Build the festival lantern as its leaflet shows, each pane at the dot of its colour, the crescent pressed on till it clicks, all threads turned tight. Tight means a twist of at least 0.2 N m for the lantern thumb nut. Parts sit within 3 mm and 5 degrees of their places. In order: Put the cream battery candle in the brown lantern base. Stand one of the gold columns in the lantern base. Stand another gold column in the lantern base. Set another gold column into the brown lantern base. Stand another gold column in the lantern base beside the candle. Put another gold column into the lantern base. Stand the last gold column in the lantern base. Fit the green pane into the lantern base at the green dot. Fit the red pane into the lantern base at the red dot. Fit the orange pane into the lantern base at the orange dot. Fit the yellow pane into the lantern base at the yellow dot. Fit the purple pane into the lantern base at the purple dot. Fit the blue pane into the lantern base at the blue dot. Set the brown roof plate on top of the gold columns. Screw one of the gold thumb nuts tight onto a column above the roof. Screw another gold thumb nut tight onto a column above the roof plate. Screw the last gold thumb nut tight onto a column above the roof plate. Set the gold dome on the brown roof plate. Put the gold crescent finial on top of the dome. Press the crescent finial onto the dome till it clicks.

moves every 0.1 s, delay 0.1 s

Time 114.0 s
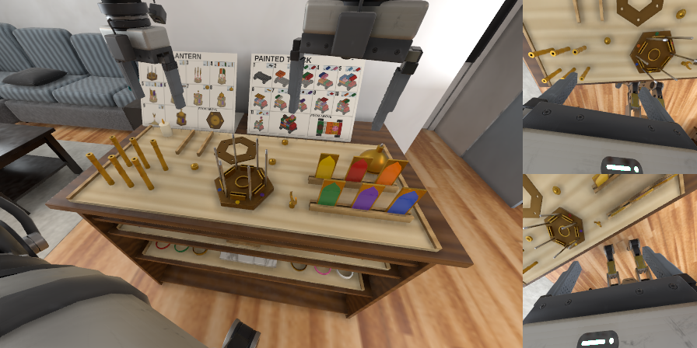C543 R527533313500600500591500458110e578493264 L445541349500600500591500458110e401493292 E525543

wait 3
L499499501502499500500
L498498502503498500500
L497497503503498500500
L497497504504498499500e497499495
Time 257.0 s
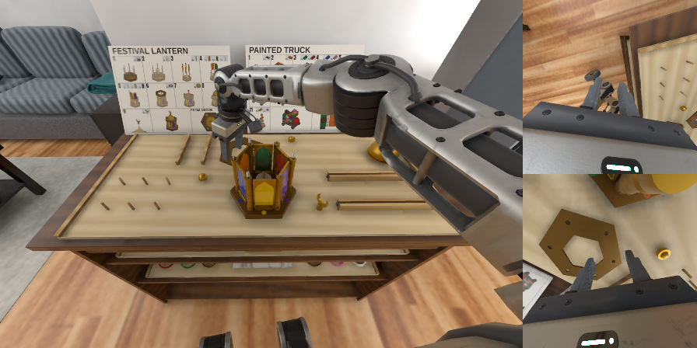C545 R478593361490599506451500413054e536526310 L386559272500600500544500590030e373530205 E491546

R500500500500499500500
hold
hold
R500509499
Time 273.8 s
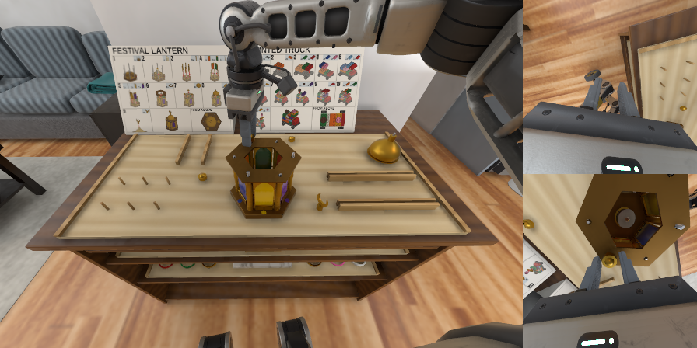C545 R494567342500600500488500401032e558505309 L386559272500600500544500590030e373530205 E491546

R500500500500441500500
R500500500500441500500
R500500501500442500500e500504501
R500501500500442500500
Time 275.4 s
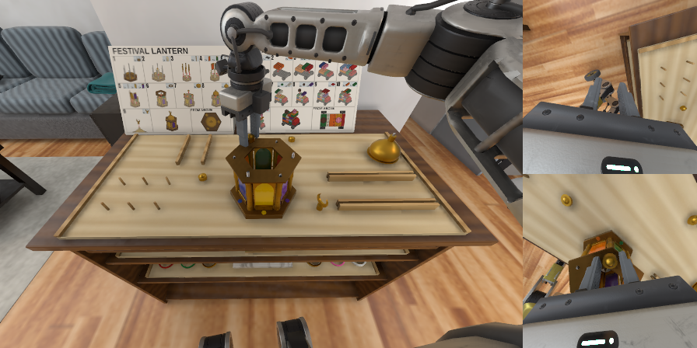C545 R493567342500600500558500581032e559514311 L386559272500600500544500590030e373530205 E491546

R500500500500547500500
R500500500500557500500
R500500499499558500500e499491498
R500500499499558500495
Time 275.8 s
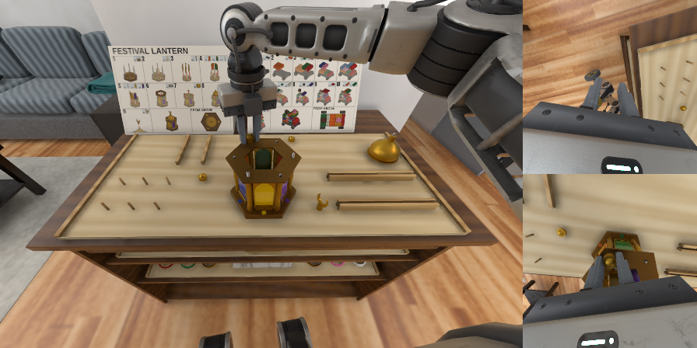C545 R493567342500600500594500535023e559513311 L386559272500600500544500590030e373530205 E491546

R500500499500558500500
R499500500500559500500
R499500500499559500500
R499500500500558500500
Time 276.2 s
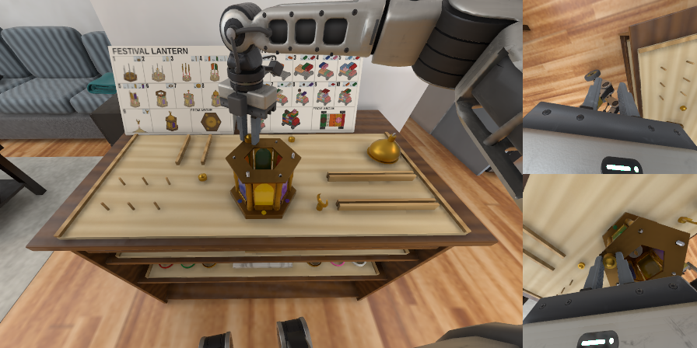C545 R493568342500600500580500440022e558509310 L386560272500600500544500590030e373530205 E491546

R499500500500558500500
R499500500500558500500e498491497
R499500500500559500500
R499500500500559500500
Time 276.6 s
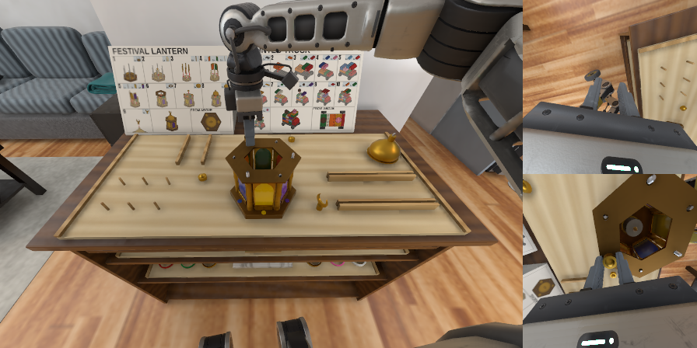C545 R494568342501600500504500400022e557507309 L386560272500600500544500590030e373530205 E491546

R499500500500558500500
R499500500500558500500
R499500500500559501500e496490497
R499500500500559501500
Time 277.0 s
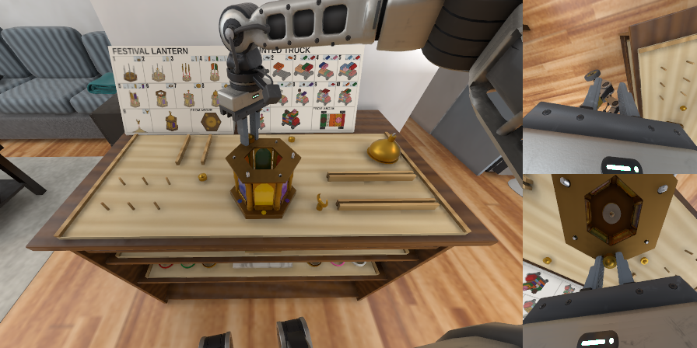C545 R494568342501600500432501427022e557504308 L386559272500600500544500590030e373530205 E491546

R499500500500558500500
R499500500500558500500
R499500500500558500500
R499500500500558500500e494489495
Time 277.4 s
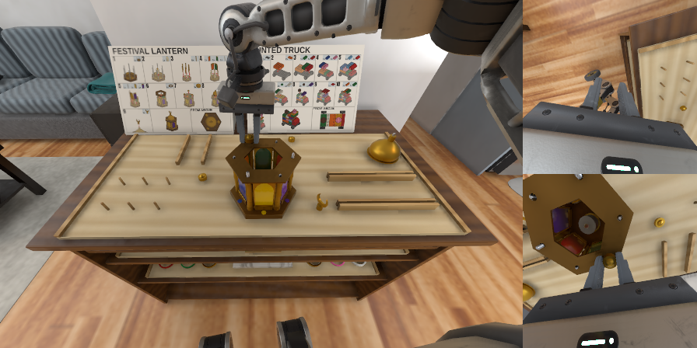C545 R494568342501600500402501518022e555499307 L386559272500600500544500590030e373530205 E491546

R499500500500559501500
R499500500500559501500
R499500500500558500500
R499500500500558500500
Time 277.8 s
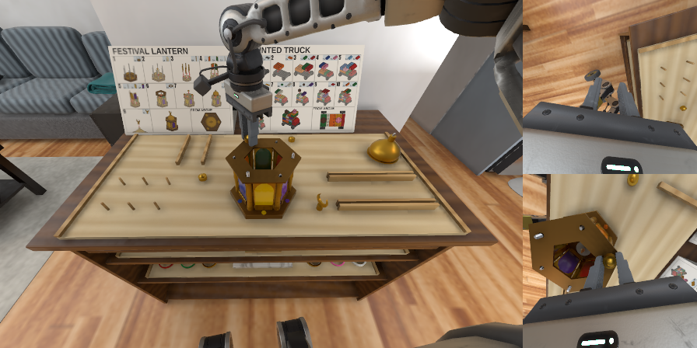C545 R494568342500600500443500582022e553495305 L386560272500600500544500590030e373530205 E491546

R499500500500550501510
R499500500500509500500
R500499500500465500500e503504502
R501500500500445500500
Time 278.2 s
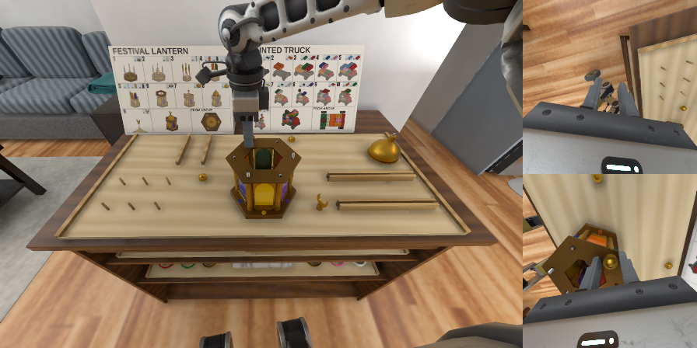C545 R493568342500600500488500599032e551492303 L386560272500600500544500590030e373530205 E491546

R501500500500442500500
R500500500500442500500
R500500500500442500500
R501500500500442500500
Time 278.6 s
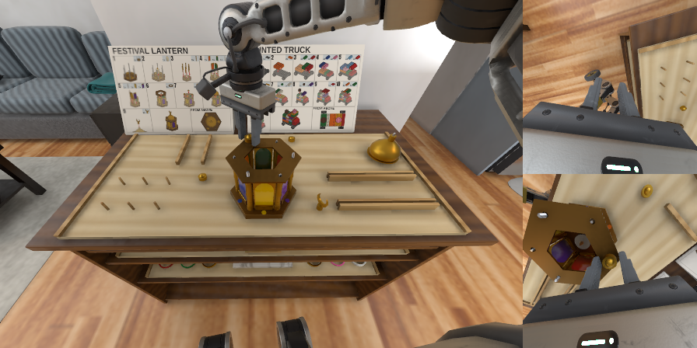C545 R493567342500600500415500553032e553496305 L386559272500600500544500590030e373530205 E491546

R500500500500441500500
R500500500501441500500
R500500501501442500500e505506502
R500501500500442500500
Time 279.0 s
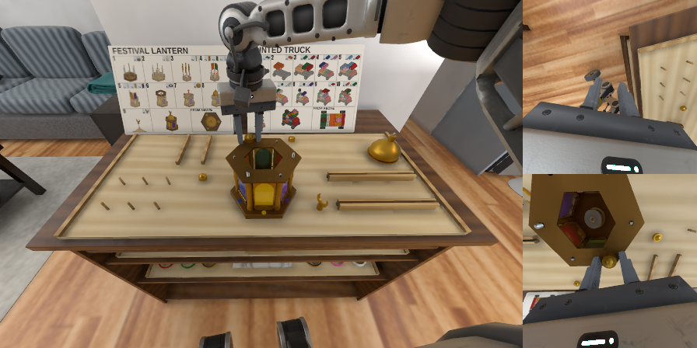C545 R493567342500600500405501467032e556501307 L386559272500600500544500590030e373530205 E491546

R500500500500442500500
R500500500500442500500
R500500500500442500500
R500500500500442500500e502504501
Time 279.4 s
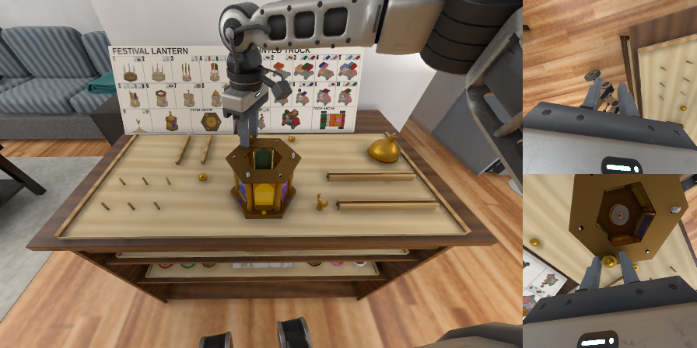C545 R493567342500600500466500406032e557505309 L386560272500600500544500590030e373530205 E491546

R500500500500441500500
R500500500500441500500
R500501500500442500500
R500500500500442500500
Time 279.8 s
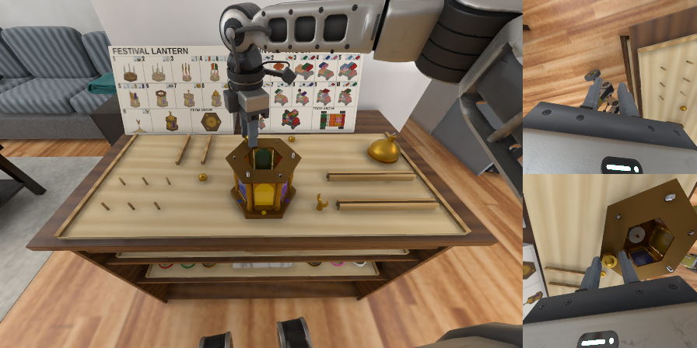C545 R493568342500600500542500409032e558508310 L386560272500600500544500590030e373530205 E491546

R500500500500442500500
R500500500500442500500
R500500500500441500500e500503501
R500500500500441500500
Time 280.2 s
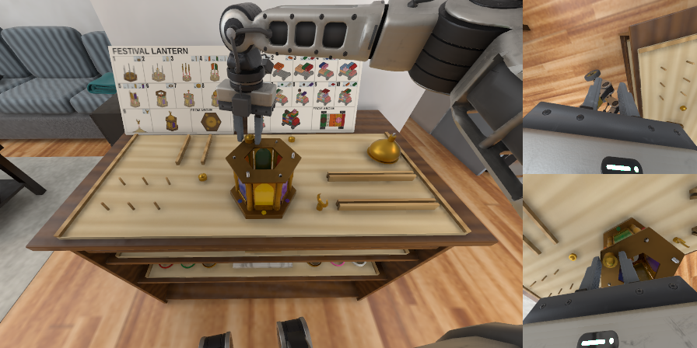C545 R493568342500600500599500487032e558511311 L386560272500600500544500590030e373530205 E491546

R500500500500442500500
R500500500500442500500
R500500501501446500500
R501500500500466500500
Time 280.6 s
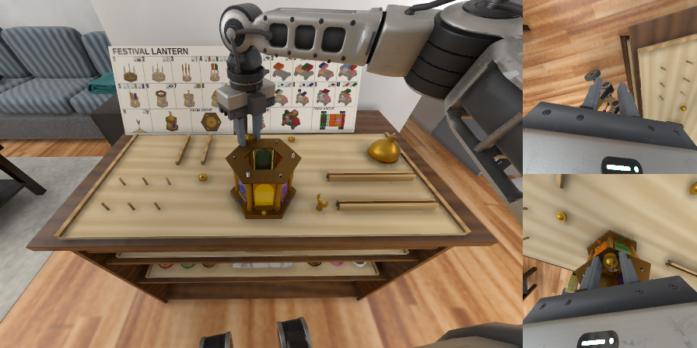C545 R493568342500600500573500568032e559514311 L386560272500600500544500590030e373530205 E491546

hold
hold
hold
R499501500500525500486
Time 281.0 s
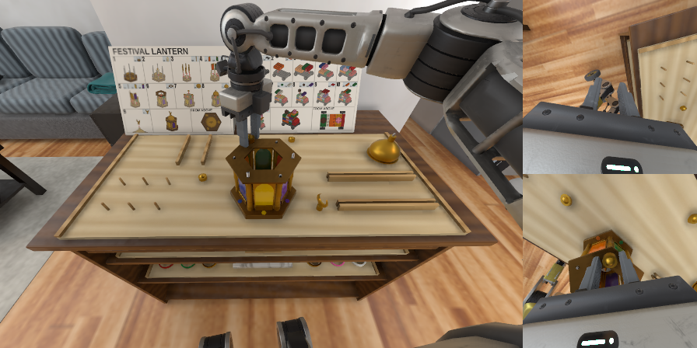C545 R494568342500600500558500581032e559514311 L386560272500600500544500590030e373530205 E491546

R499500500500549500500e500493498
R499500500500557500500
R500500500500558500500
R500500500500559500495
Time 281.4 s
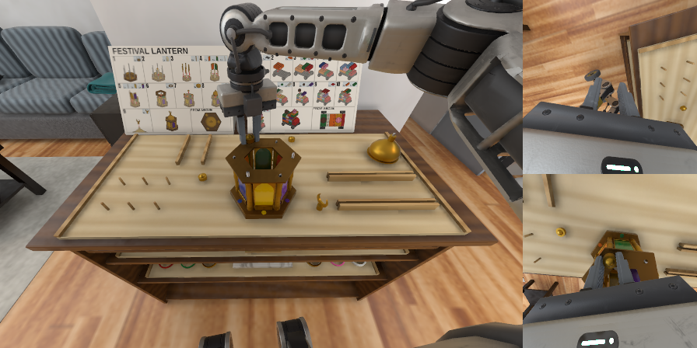C545 R493568342500600500597500525023e558512311 L386560272500600500544500590030e373530205 E491546

R500500500500559500500
R500500500500558500500e499492498
R499500500500558500500
R499500500500558500500
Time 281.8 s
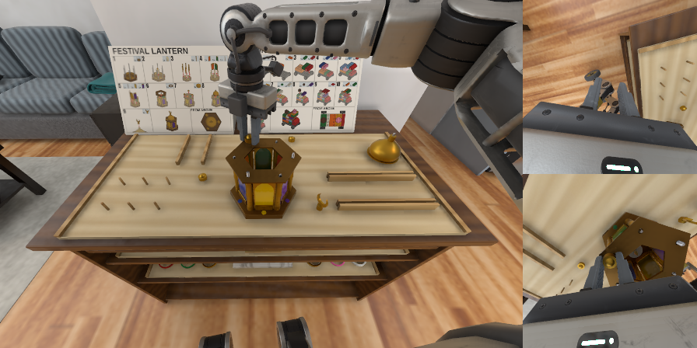C545 R494568342500600500580500440022e558510310 L386559272500600500544500590030e373530205 E491546

R500500500500558500500
R500500500500559500500
R500500500500559500500e498491497
R499500500500558500500
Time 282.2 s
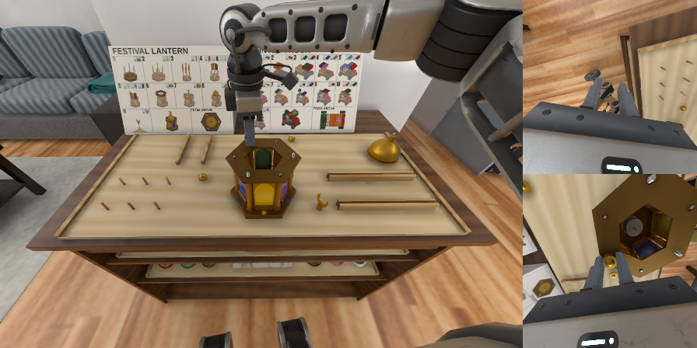C545 R494568342500600500503500400022e558507310 L386559272500600500544500590030e373530205 E491546

R499500500500558500500
R499500500500558500500
R499500500500558500500
R499500500500559501500e497489496
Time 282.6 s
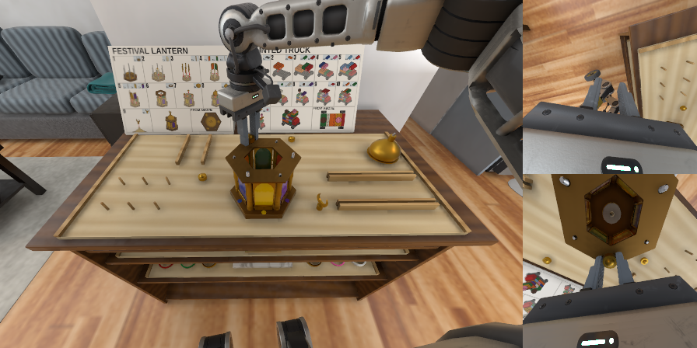C545 R493568342501600500432501426022e556504308 L386559272500600500544500590030e373530205 E491546

R499500500500559501500
R499500500500558500500
R499500500500558500500
R499500500500558500500
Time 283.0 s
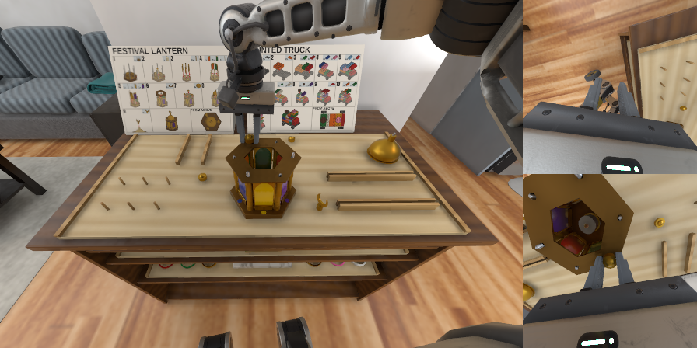C545 R493568342501600500402501518022e555500307 L386559272500600500544500590030e373530205 E491546

R499500500500558500500
R499500499500558501500e494487494
R499500499500558501500
R499500499500559500500
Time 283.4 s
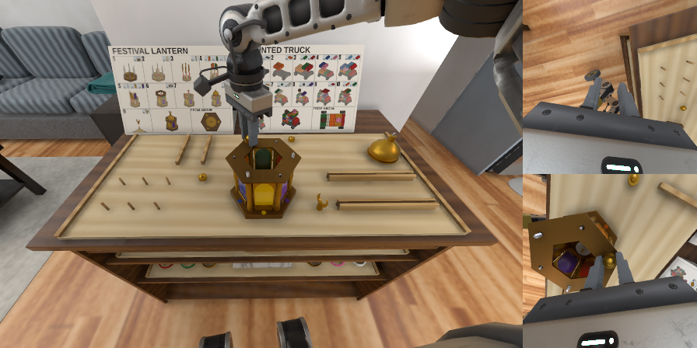C545 R494568342500600500452500588022e553495305 L386559272500600500544500590030e373530205 E491546

R499500500499550500510
R499500500499509500500
R499500500500465500500
R501500500500445500500
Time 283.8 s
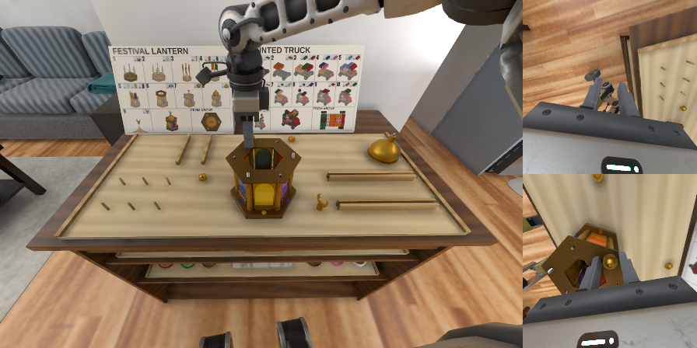C545 R493568342500600500487500599032e551493303 L386560272500600500544500590030e373530205 E491546

R501500500500442500500
R500500500500442500500
R500500500500441500500
R501500500500441500500
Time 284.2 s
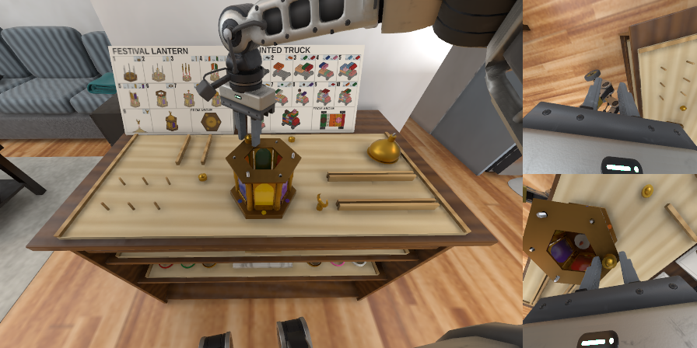C545 R493568342501600500415501553032e554497306 L386560272500600500544500590030e373530205 E491546

R500500500500442501500e504507503
R500500500500442501500
R500500500501442500500
R500501500501442500500
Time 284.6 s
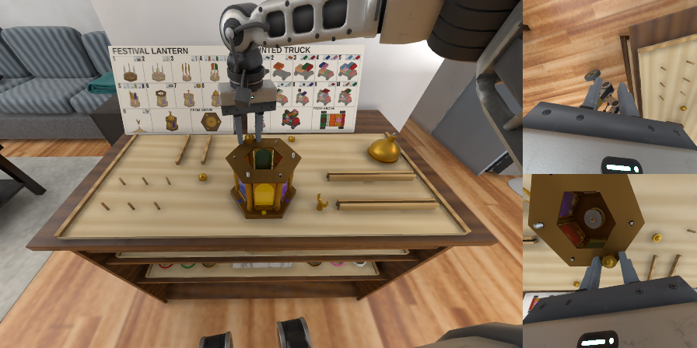C545 R493568342500600500406500467032e556501307 L386560272500600500544500590030e373530205 E491546

R500500500500442500500
R500500500500442500500
R500500500500442500500
R501500500500441500500e501505502
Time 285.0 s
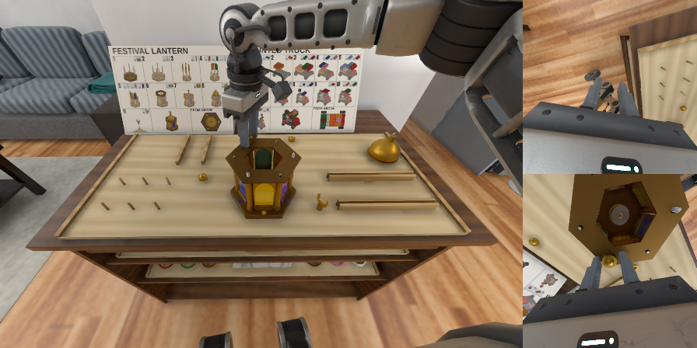C545 R493568342500600500466500406032e557505309 L386559272500600500544500590030e373530205 E491546

R500500500500441500500
R500500500500442500500
R500501500500442500500
R500500500500442500500
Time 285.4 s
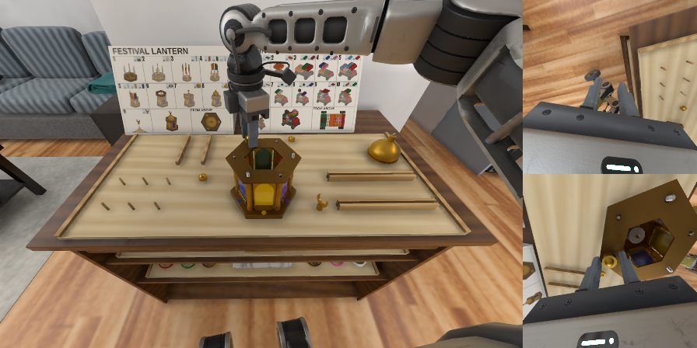C545 R494568342500600500552500415032e558508310 L386560272500600500544500590030e373530205 E491546

R500500500500442500500
R500500500500442500500e502503500
R500500500500441500500
R500500500500441500500
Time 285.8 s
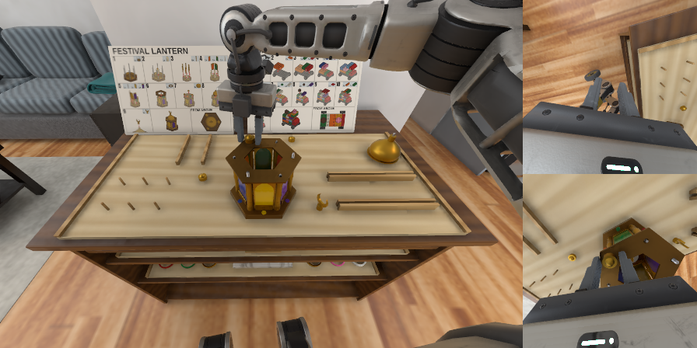C545 R493568342500600500599500487032e558511311 L386560272500600500544500590030e373530205 E491546

R500500500500442500500
R500500500500442500500
R500500500500446500500
R500500500500466500500
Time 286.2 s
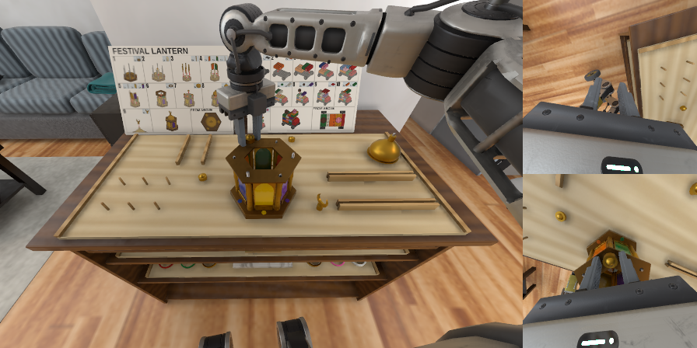C545 R493568342500600500579500561032e559514311 L386559272500600500544500590030e373530205 E491546

hold
hold
R500500500500500500500
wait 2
R500500500500525500486e500495499
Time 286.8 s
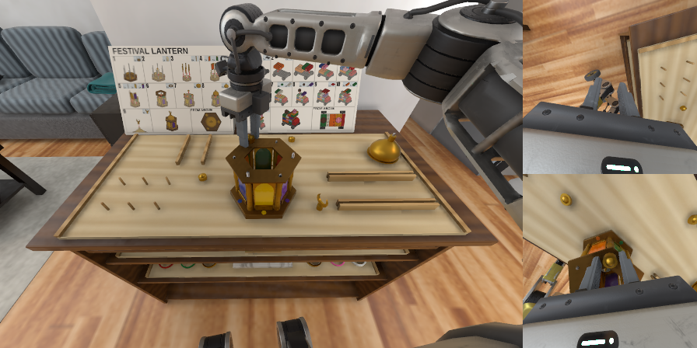C545 R493568342500600500558500582032e559515311 L386559272500600500544500590030e373530205 E491546

R500500500500550500500
R500500500500558500500
R499500500500558500500
R499500500500558500500
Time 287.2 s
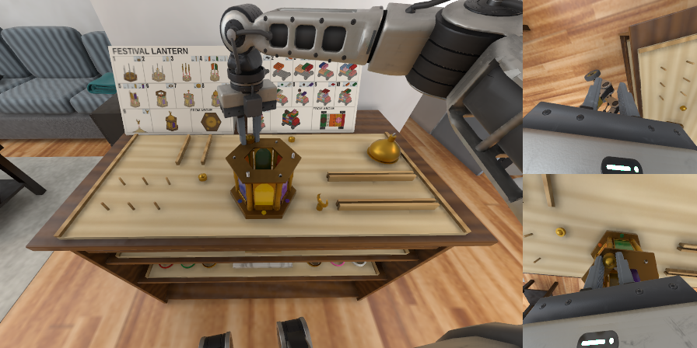C545 R494568342500600500597500525023e559513311 L386560272500600500544500590030e373530205 E491546

R500500500500558500495e499492498
R500500500500559500500
R500500500500559500500
R500500500500558500500
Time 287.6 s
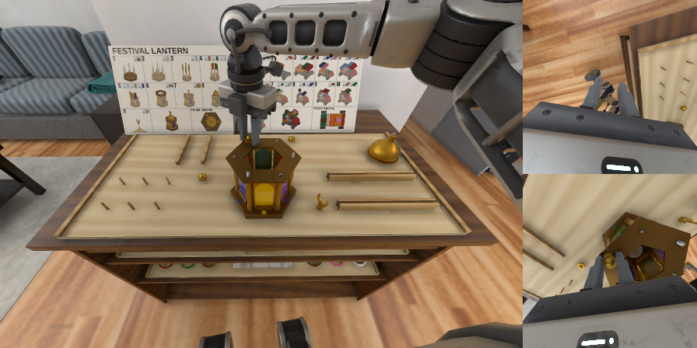C545 R494568342500600500586500449022e558510310 L386559272500600500544500590030e373530205 E491546

R500500500500558500500
R500500500500558500500e498491498
R500500500500558500500
R500500500500559500500
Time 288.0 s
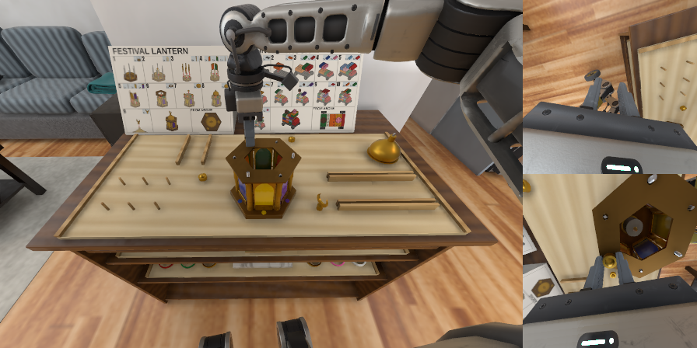C545 R493568342500600500504500400022e558508310 L386560272500600500544500590030e373530205 E491546

R500500500500559500500
R500500500500558500500
R500500500500558500500e497490496
R500500499500559500500
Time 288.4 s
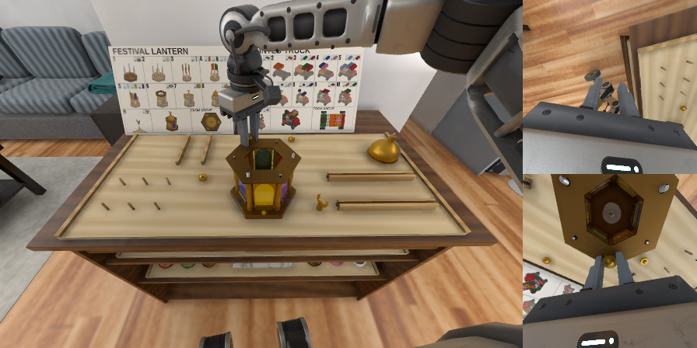C545 R494568342500600500425501434022e557505309 L386560272500600500544500590030e373530205 E491546

R499500499500559500500
R499500499500558500500
R499500499500558500500
R499500499500558500500e495489495
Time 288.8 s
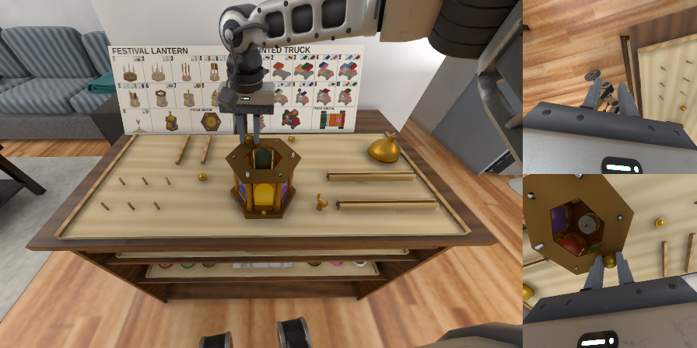C545 R494568342501600500402501518022e555500307 L386559272500600500544500590030e373530205 E491546

R499500499500558500500
R499500499500558501500
R499500499500558501500
R499500499500558500500
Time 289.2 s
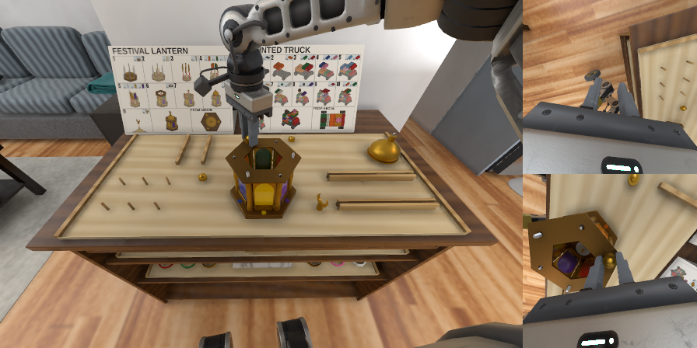C545 R494568342500600500452500588022e553496305 L386559272500600500544500590030e373530205 E491546

R499500499500550500510
R499500500500510500500
R499500500500467500500e502504502
R501500500500447500500
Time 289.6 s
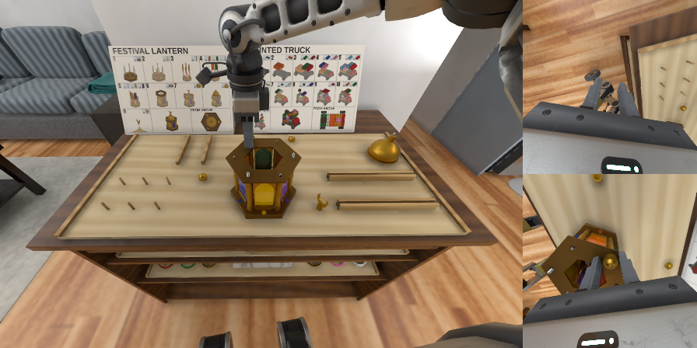C545 R493568342500600500488500599032e551493304 L386559272500600500544500590030e373530205 E491546

R501500500500443500500
R500500500500443500500
R500500501500443500500
R500500501500443500500
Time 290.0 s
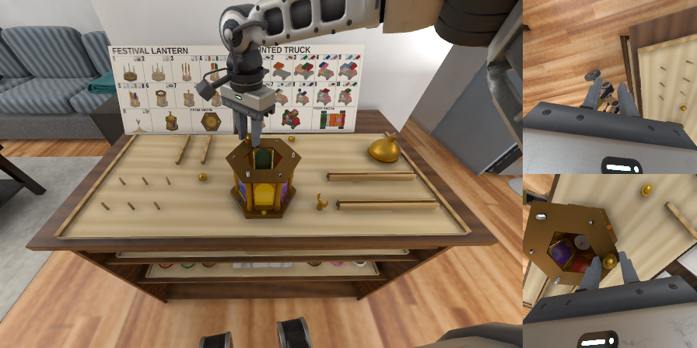C545 R493568342500600500417500555032e554497306 L386559272500600500544500590030e373530205 E491546

R500500500501444500500
R500500500501444500500
R500500500500443500500e504506502
R500500500500443500500
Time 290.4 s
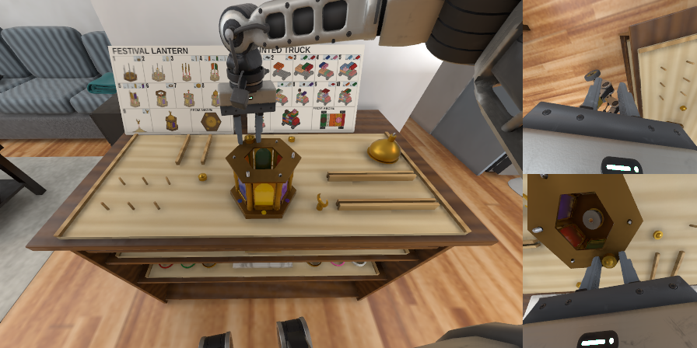C545 R493568342500600500404500472032e556502308 L386559272500600500544500590030e373530205 E491546

R500500500500443500500
R501501500500443500500
R500500500500444500500
R500500500500444500500
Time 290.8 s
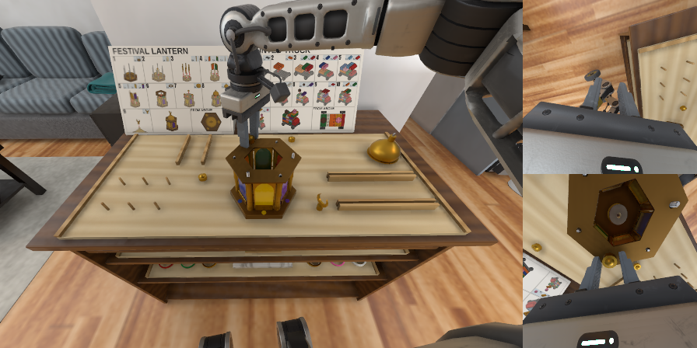C545 R494568342500600500459500409032e557506309 L386560272500600500544500590030e373530205 E491546

R500500500500443500500e501504501
R500500500500443500500
R500500500500443500500
R500500500500443500500
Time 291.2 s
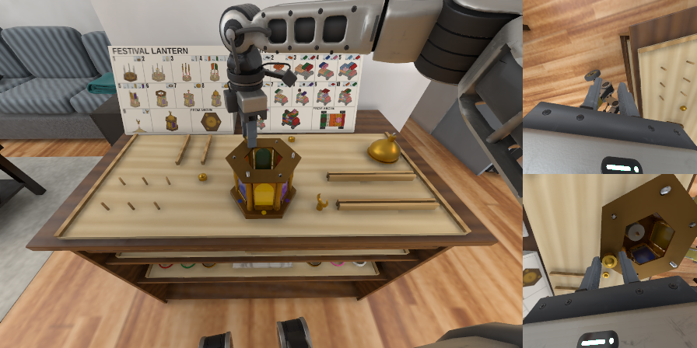C545 R493568342500600500543500410032e558508310 L386560272500600500544500590030e373530205 E491546

R500500500500443500500
R500500500500444500500
R500501500500444500500
R500500500500443500500e502503500
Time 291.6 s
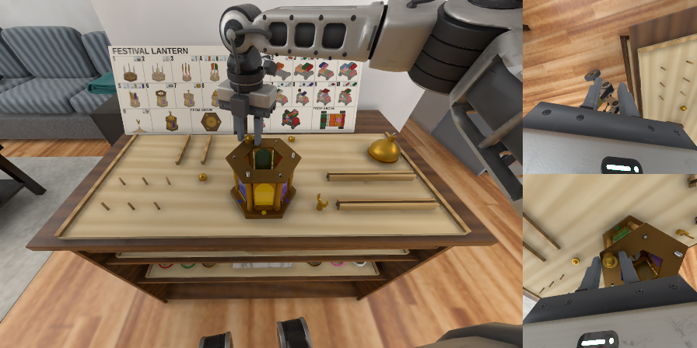C545 R493568342500600500597500474032e558511311 L386559272500600500544500590030e373530205 E491546

R500500500500447500500
R500500500500467500500
hold
hold
